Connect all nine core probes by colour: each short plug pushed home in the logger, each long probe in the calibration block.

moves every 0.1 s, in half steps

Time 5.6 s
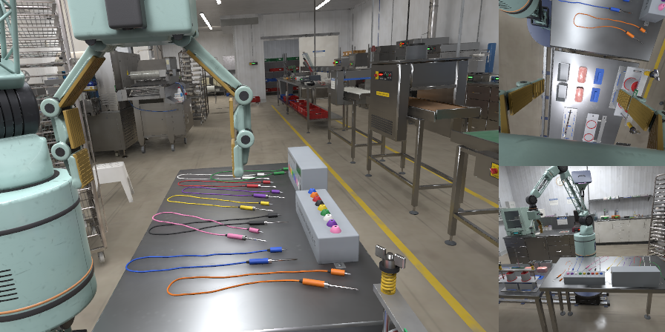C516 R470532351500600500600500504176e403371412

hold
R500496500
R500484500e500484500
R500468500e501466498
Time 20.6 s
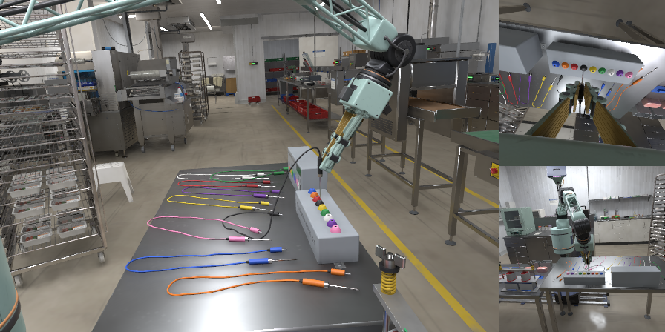C516 R551569486450587498504500400012e495447445

R498512499
R498510499
R500510500
R500510500
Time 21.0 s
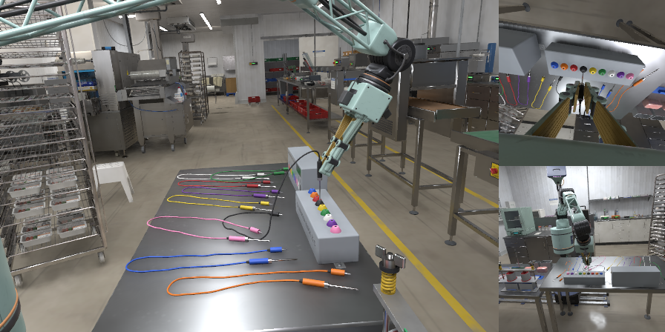C516 R551571486450587498504500400012e495448445

R500506500
hold
hold
hold
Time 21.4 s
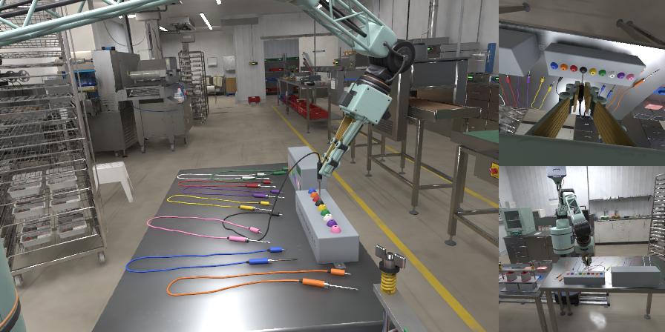C516 R551572486450587498504500400012e495448445

R500522500
R500544500
R500558500
R500556500
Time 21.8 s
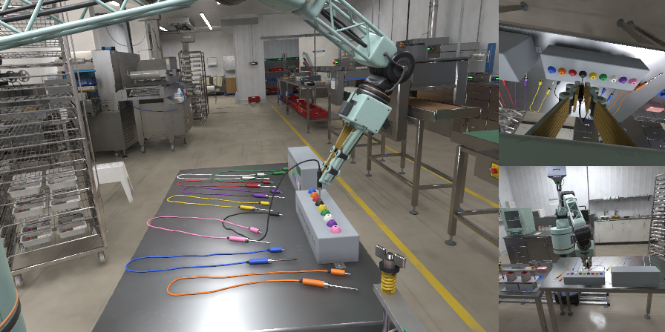C516 R551579486449586498504500400012e497454445

R500554500
R500552500
R500540500
R500528500
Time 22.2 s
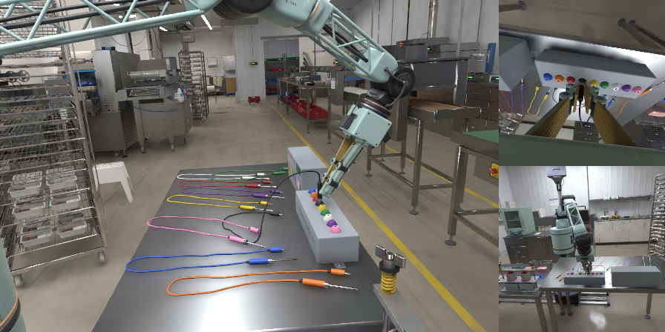C516 R551587486449586498504500400013e498461446

R500522500
R500520500
R500512500
R500504500
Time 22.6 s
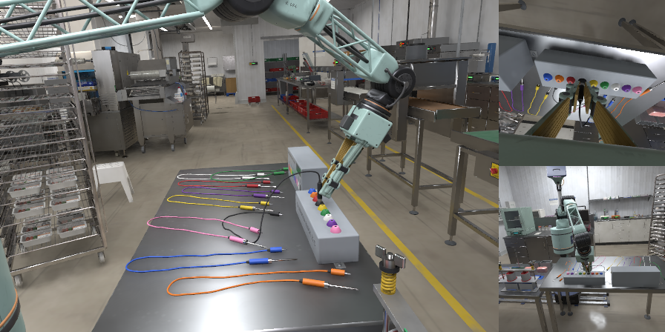C516 R551587486448586498504500400012e498461446

R500502500
hold
R500502500
hold
R500502500500502500510
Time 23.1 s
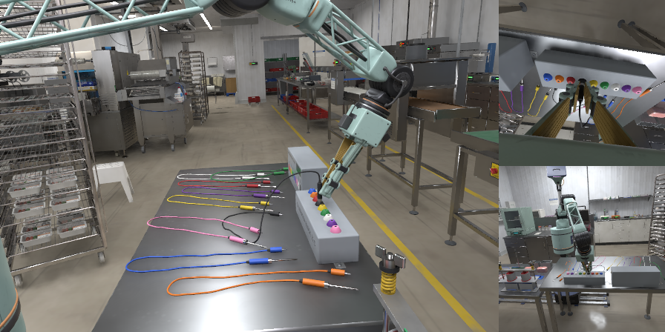C516 R551587486450586498504500400012e498459446

hold
hold
hold
R500496500
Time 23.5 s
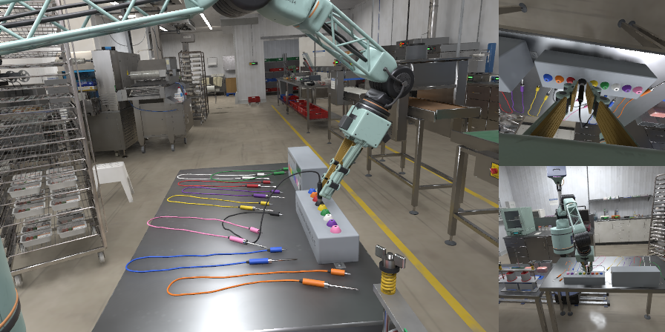C516 R551588486450586499503500400023e498459446

R500478500
R500454500
R497430497504504495500
R489418494511512493500
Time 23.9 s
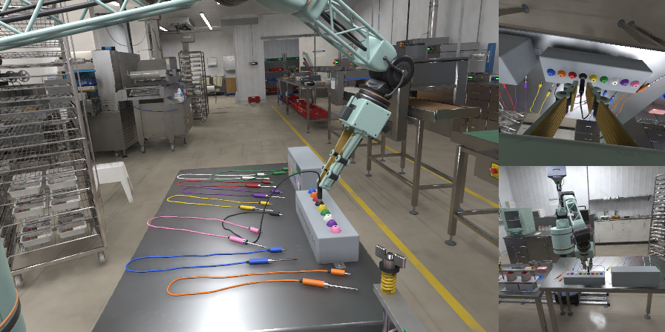C516 R551579486451587500502501400023e496450444

R482420490515518491500
R482436493516524490500
R477450494517528488500
R469454490516530487500
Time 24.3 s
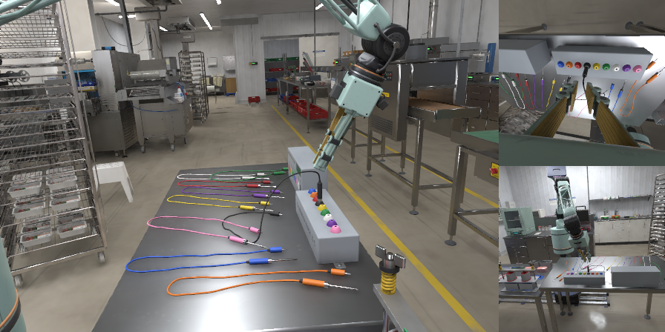C516 R546565484460590518485513402023e489422434

R460462488513530487500
R452474489510532488500
R445486489507532488500
R439494489503532487500
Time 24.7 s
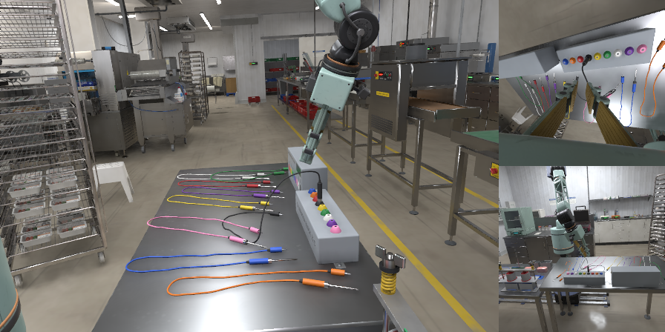C516 R536559482476591534464524410023e478398426

R438502491499532486500
R435508491494530485500
R435512491491528482500
R435516494487526481500
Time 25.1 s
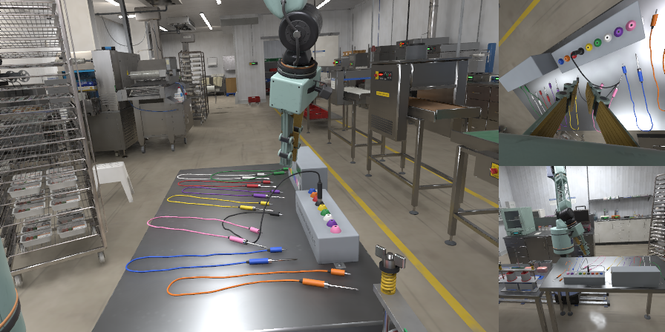C516 R522561480497593536447529420023e465383426

R434518495482524480500
R433520497478522479500
R446516497478516482500
R464512499484508487500
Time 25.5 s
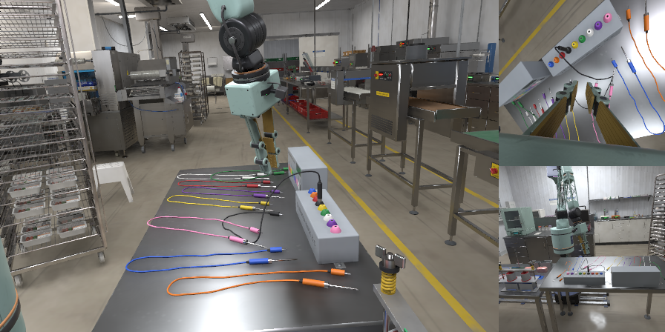C516 R509564479516596523438528426023e452375436

R474514500489504491500
R476516498489502494500
R477512502492502494500
R477512497491504492500
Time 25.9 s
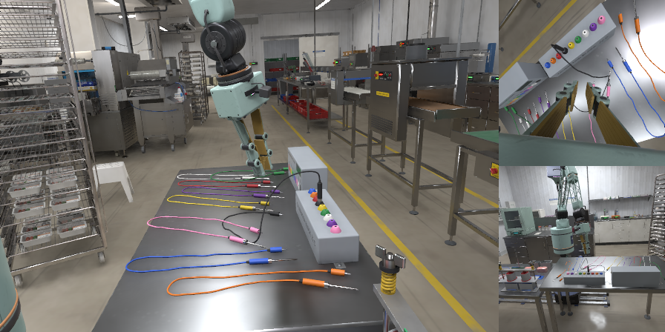C516 R504566479523596516438527426023e448375443

R468518495486506489500
R454526496478506482500
R446534497471506479500
R447534498468506476500
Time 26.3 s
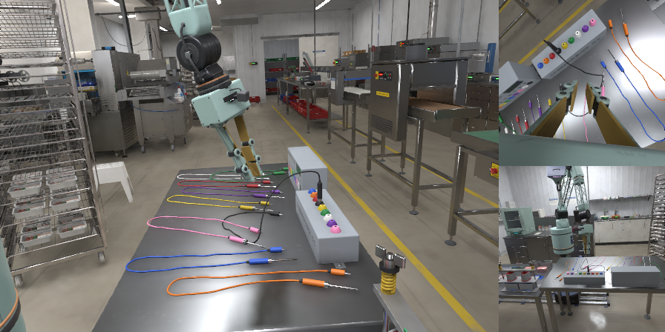C516 R496570479534594502438524425023e441378456

R453536498468504476500
R457538496468502476500
R460538498468500476500
R464538499468500476500
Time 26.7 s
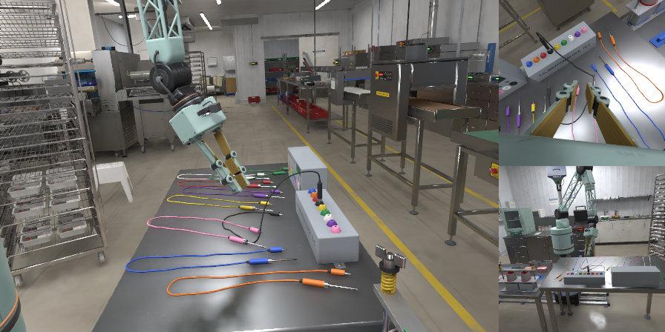C516 R486578478549585481440517422023e433390480

R469540500468500476500
R470540502468500476500
R470542502468500476500
R473546501469500475500
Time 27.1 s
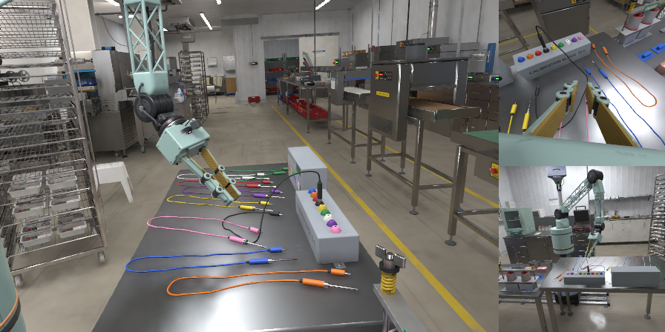C516 R480586479562569464443509418023e424410503

R473554499471500476500
R470562499472498480500
R474556500480498486500
R483542499488498493500
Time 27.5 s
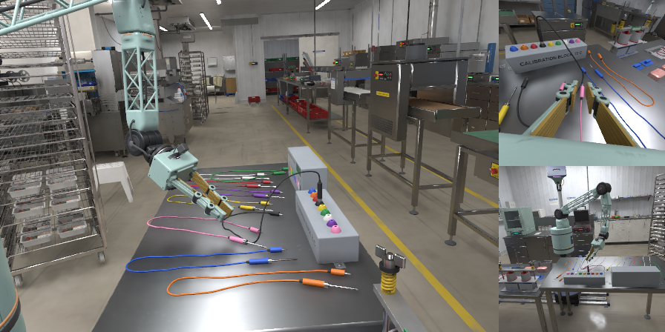C516 R474598479571552453444501417023e415436521

R491522495
R497510497
hold
hold
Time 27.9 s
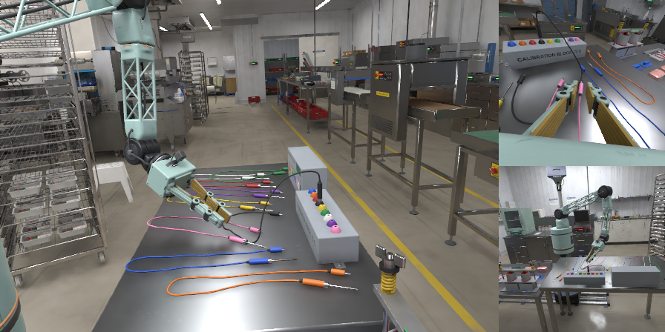C516 R473601478572550452445500417023e414441524

hold
hold
R499514502
R497530500
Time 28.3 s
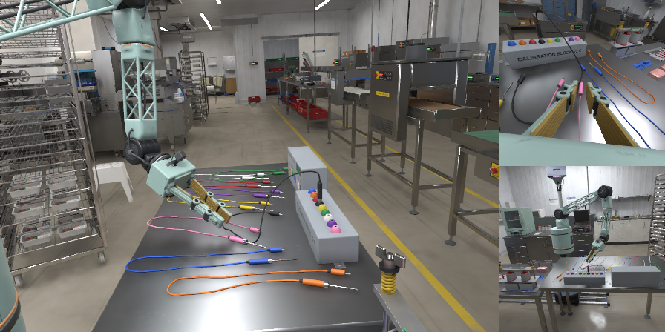C516 R473602478572550452445500417023e415442524

R501540498
R507540495
R520526485500500500500
R533510478
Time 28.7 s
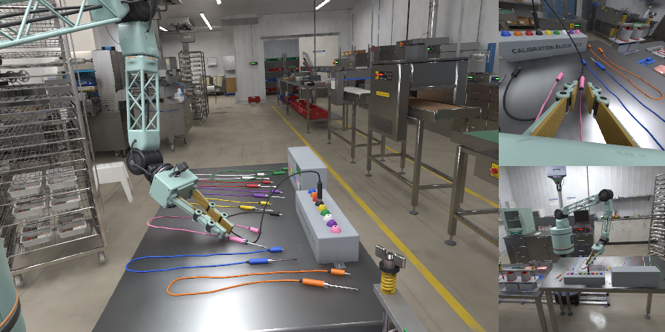C516 R475610477572550451444499417023e417450525

R540502473
R536500475
R524504483
R515508491
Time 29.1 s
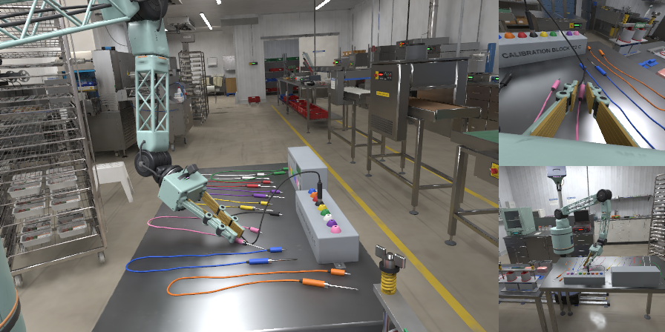C516 R482611472572550452444500417023e426450521

hold
hold
R500500500
hold
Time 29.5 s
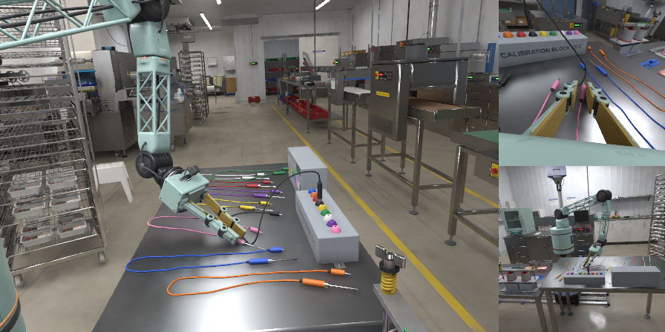C516 R483611471572550452444500417023e427451521

hold
hold
R500500500500500500477
hold
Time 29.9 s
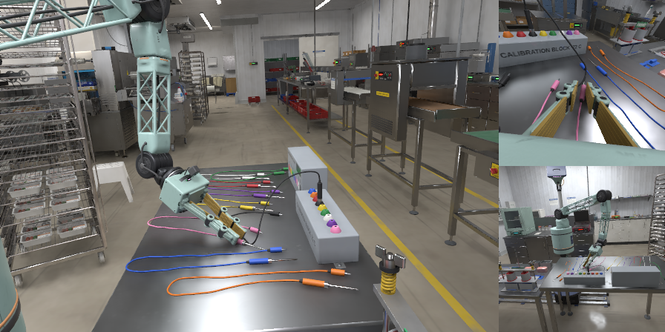C516 R483611471572550452444500417023e427451521

hold
hold
hold
hold
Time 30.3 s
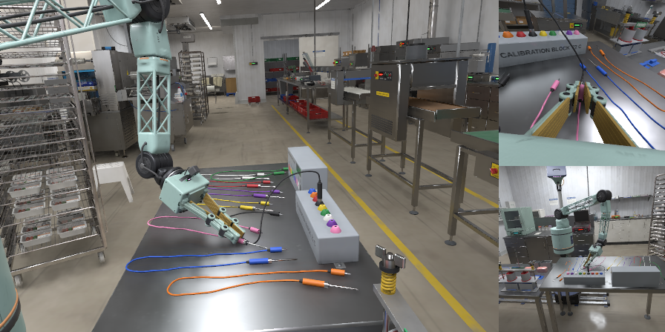C516 R483611471572550452444500417012e427451521

hold
hold
R497476500503500503500
R496452502508500506500
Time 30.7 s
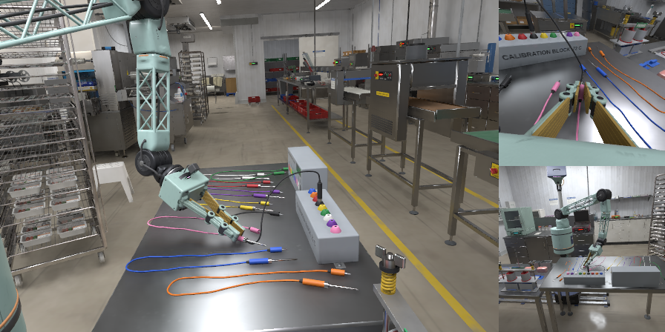C516 R483608472572551453445501417012e427449520

R498438499513500516500
R505436494516500521500
R508438491521500525500
R508440491524502525500
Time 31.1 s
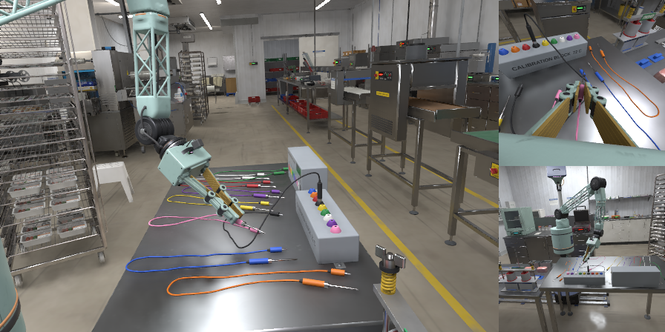C516 R483596471565565460446503416012e430423507

R510442490525502526500
R513440487527502527500
R517440483528502528500
R522440482530502527500
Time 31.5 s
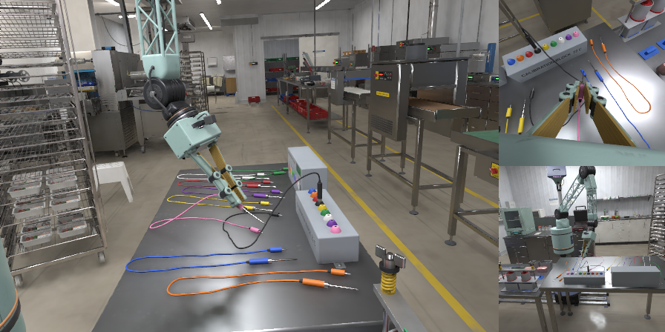C516 R486582468549584476443510418012e437396483

R528444479530500527500
R533448475530500527500
R540454473531500525500
R544462471529500524500
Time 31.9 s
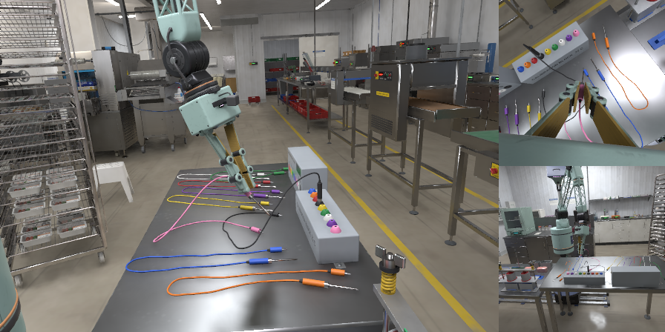C516 R494571462533594495441517421012e443378454

R548466470527498524500
R548472472522496521500
R543480476520494516500
R544480481517494514500
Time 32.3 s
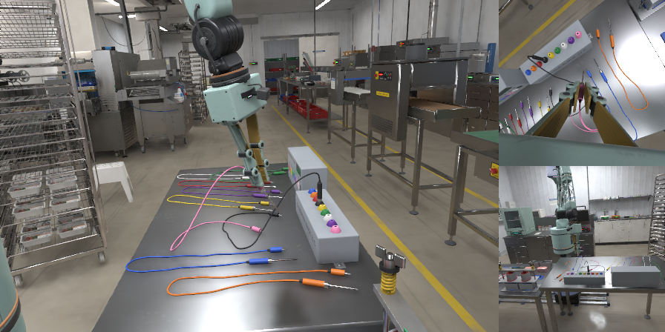C516 R502566456519598511440521422012e450372432

R539484475515494517500
R559478476518490520500
R566486466519484524500
R573488464520478526500
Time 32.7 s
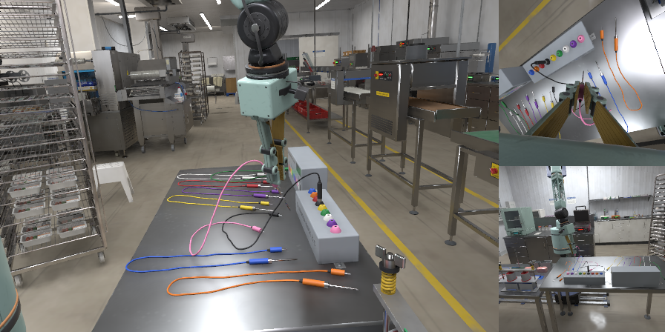C516 R514562450502597524445521419012e459374417

R573492467518474525500
R573496474514472521500
R569498479509470520500
R564500485506468518500
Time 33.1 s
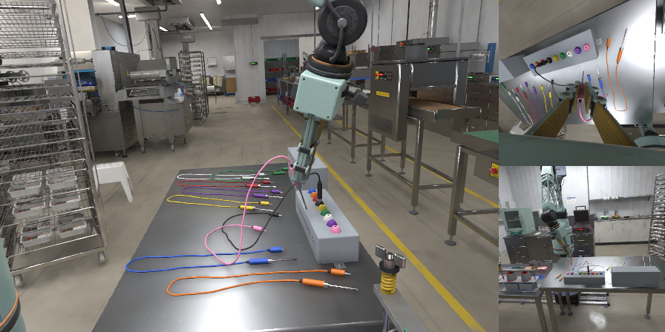C516 R529561444479593529460519410012e474387406

R563502489500468516500
R559502494496466515500
R557504500494466513500
R556506504491466514500
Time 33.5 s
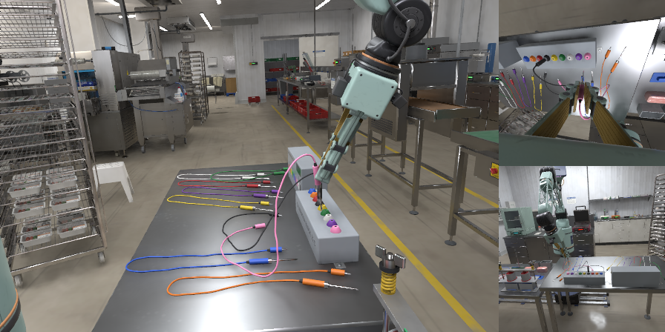C516 R542561442461590519482513402012e486404408

R555508509487468513500
R550520512486470511500
R540532514486474511500
R524538512491484508500
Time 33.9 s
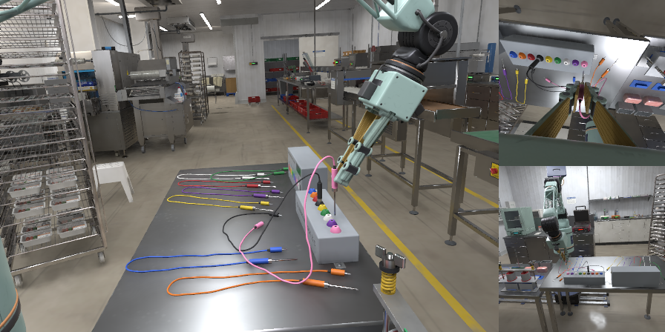C516 R552564443450587501502502400012e496425417

R509536508
R501522506
R499508504501500498500
hold
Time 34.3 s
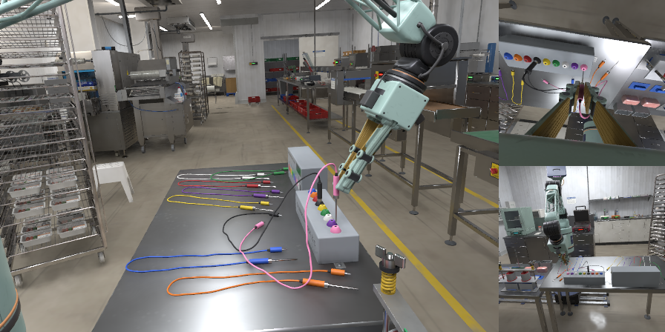C516 R552568443450586500503501400012e498431419

hold
hold
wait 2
R500502503
hold
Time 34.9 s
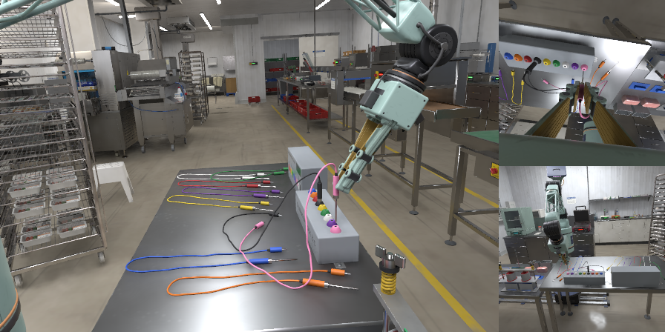C516 R552568444450586500503501400012e498432420

hold
hold
R500504497
R498508496
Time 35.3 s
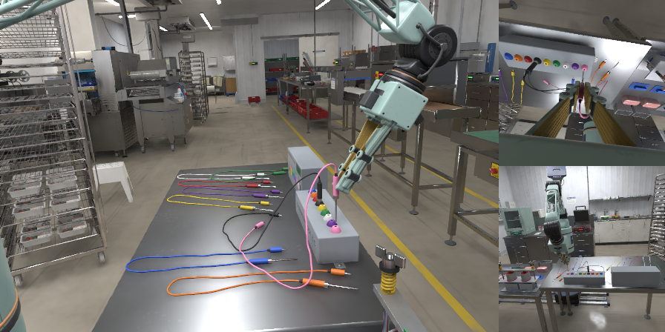C516 R552569444450586500503501400012e498432420

R500510497
R500510500
R500510500
R500510500
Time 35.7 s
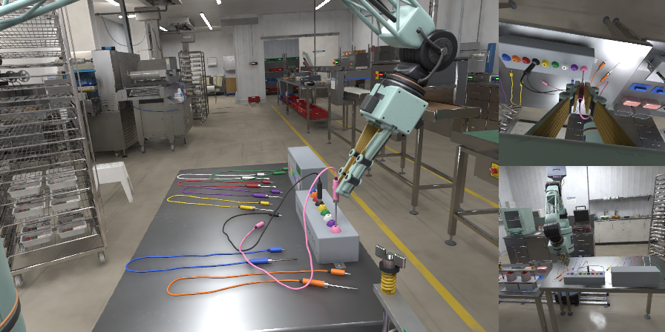C516 R552571443450586500503501400012e499433420

R500506500
hold
hold
hold
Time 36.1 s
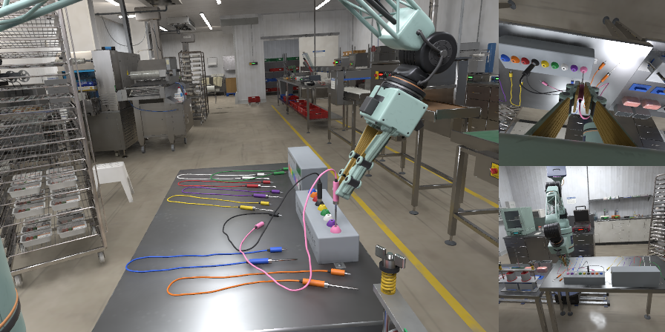C516 R552572443450586500503501400012e499434420

R500522500
R500544500
R500558500
R500556500
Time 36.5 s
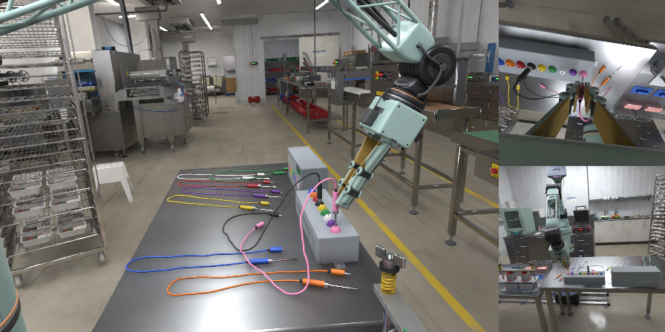C516 R552579443449586499503501400012e501439420

R500552500
R500552500
R500540500
R500530500
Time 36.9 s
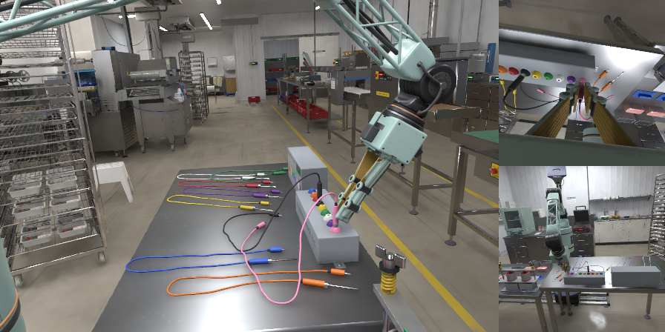C516 R552587443448586499503501400012e503446420

hold
hold
R499512502
R499504502
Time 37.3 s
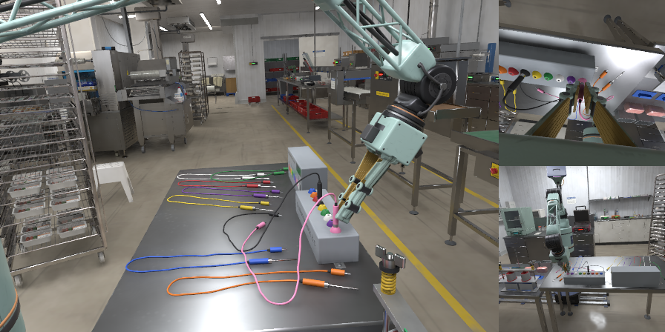C516 R552587443448585499503501400012e503446420

R500502500
R500502500
hold
hold
R500502500500500500510
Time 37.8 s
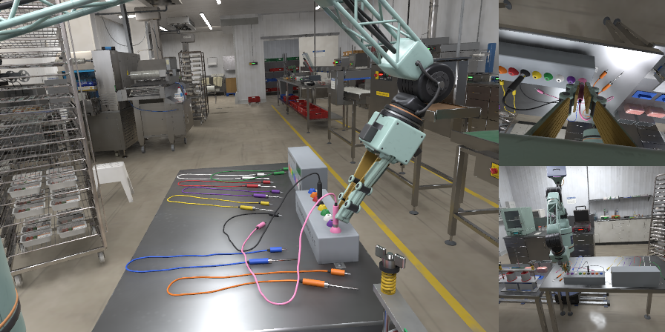C516 R552587443449586499503501400012e502444420

hold
hold
hold
hold
hold
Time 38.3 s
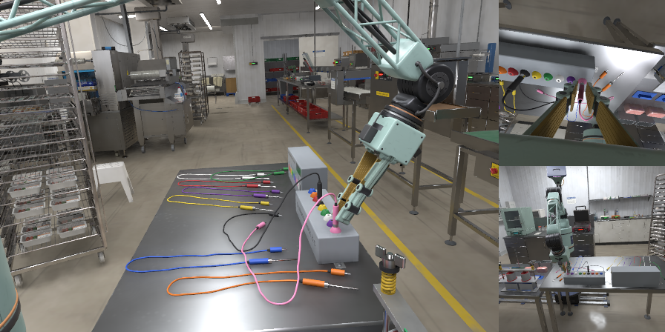C516 R552587443449586499503501400022e502444420

R502488501
R504466501
R504438501501498498500
R503412500500496497500
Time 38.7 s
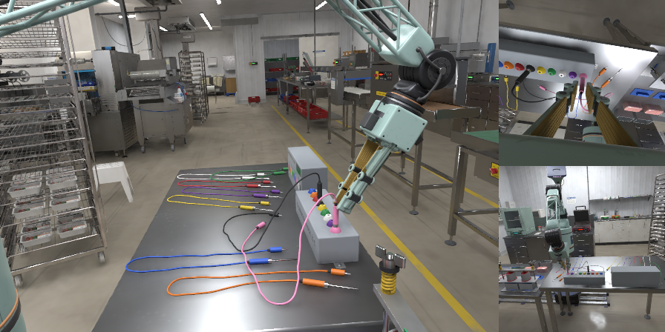C516 R553578443450587499504502400022e501439420

R488406511502490494500
R465422533505482491500
R443448551504478488500
R430470564504476488500
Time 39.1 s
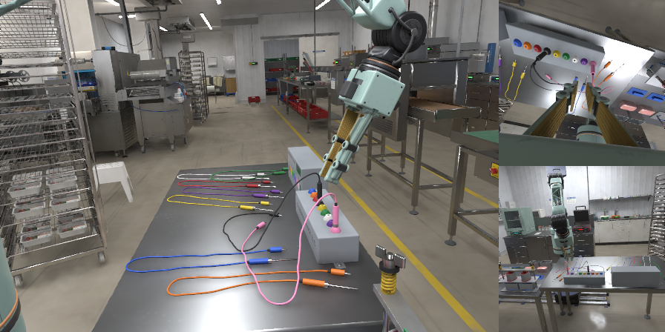C516 R544563452458591497517504402022e491418424

R424484567506474487500
R423494569506474487500
R420496569506474487500
R420498569509474486500
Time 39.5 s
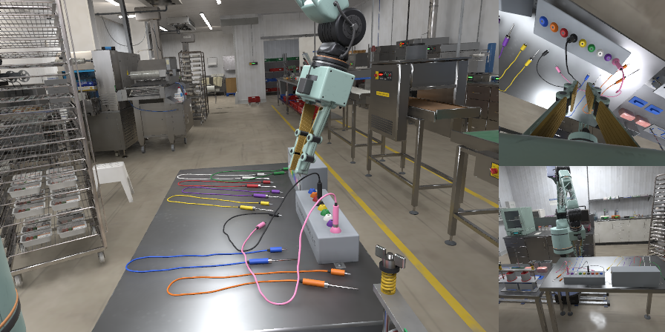C516 R527562467470595493537505407022e476402436

R422498568509474486500
R422502568509476486500
R424516567507476488500
R428534563507474488500
